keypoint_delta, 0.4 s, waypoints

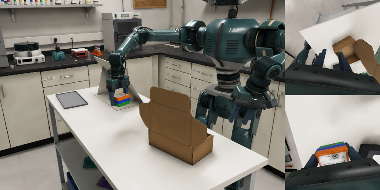R -126 417 1152, 0 100 1, 70 -1 71, 75. L 329 373 803, -24 94 24, -97 -24 -5, 40. Base. Camera 555, -1 32 95, 100 3 0

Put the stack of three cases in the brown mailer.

R500500500504499505496499496 L500500500 B510520490
